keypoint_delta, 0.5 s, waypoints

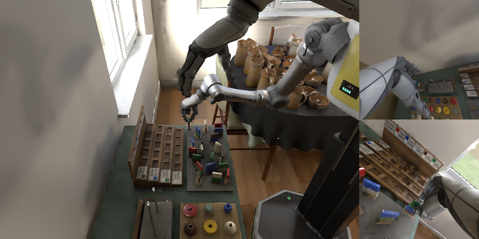R 19 798 963, -5 100 -1, -100 -5 -5, 0, tips 17 39 134, 18 58 135, 7 47 72, -11 45 63. L 54 289 489, 0 100 0, 91 0 41, 104, tips 9 10 133, 25 -112 135, 6 -113 135, -11 -113 131. Base. Camera 888, -2 64 77, 100 3 0

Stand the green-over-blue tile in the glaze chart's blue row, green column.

R387473490506501502497501504t501514496i502486494m500501496r500501497 L499501500 B501500500
